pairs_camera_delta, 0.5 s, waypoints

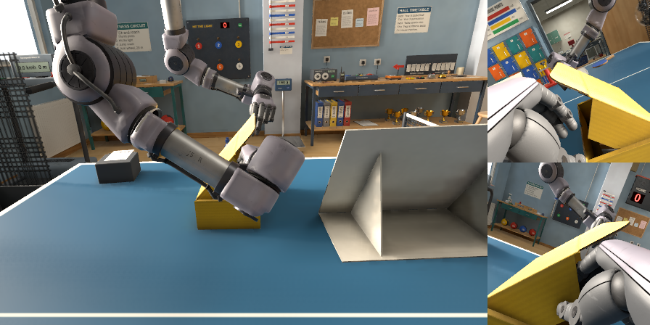R -8 43 673, -27 63 73, 7 -74 67, 0, tips 16 42 123, 21 58 124, 5 53 127, -12 43 56, -28 40 51. L 32 -101 923, -17 98 -7, -9 6 99, 29, tips 15 -25 124, 22 -69 125, 5 -68 125, -11 -40 66, -27 -38 59. Base. Camera 401, -4 -94 -35

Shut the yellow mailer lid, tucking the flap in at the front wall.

R: position x=-1 y=+1 z=+0 rotation rx=+0.0 ry=+0.2 rz=-0.2 thumb thumb_x=+0 thumb_y=+10 thumb_z=-3 index index_x=+0 index_y=-3 index_z=-1 middle middle_x=+0 middle_y=-18 middle_z=-12 ring ring_x=+0 ring_y=+0 ring_z=+0 little little_x=+0 little_y=-1 little_z=+0 | L: position x=-13 y=-82 z=-64 rotation rx=+6.3 ry=-9.7 rz=-14.3 thumb thumb_x=+0 thumb_y=+0 thumb_z=+0 index index_x=+0 index_y=+0 index_z=+0 middle middle_x=+0 middle_y=+1 middle_z=+0 ring ring_x=+0 ring_y=+0 ring_z=+0 little little_x=+0 little_y=+0 little_z=-1 | base forward=+0 left=+0 turn_left=+0.0
